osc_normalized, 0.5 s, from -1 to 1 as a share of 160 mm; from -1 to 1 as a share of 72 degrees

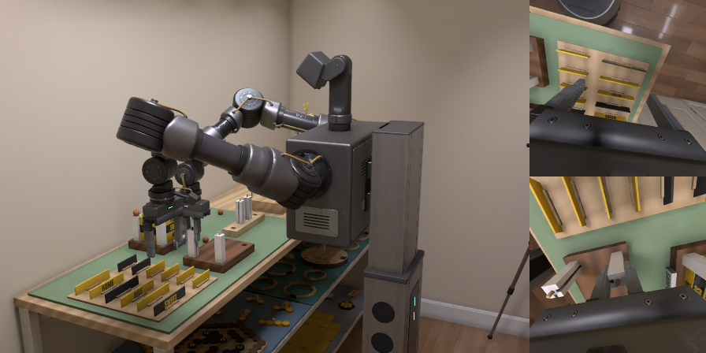R 504 72 102, 0 1 -100, 100 0 0, 23. L 415 326 181, 0 0 -100, 0 100 0, 110. Base. Camera -464 1446 727, 44 -86 -25, -89 -45 -2

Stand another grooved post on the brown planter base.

[0.000, 0.003, 0.040, 0.001, -0.003, 0.000, 0.32, 0.000, 0.000, 0.000, 0.000, 0.000, 0.000, -1.00, 0.000, 0.000, 0.000]
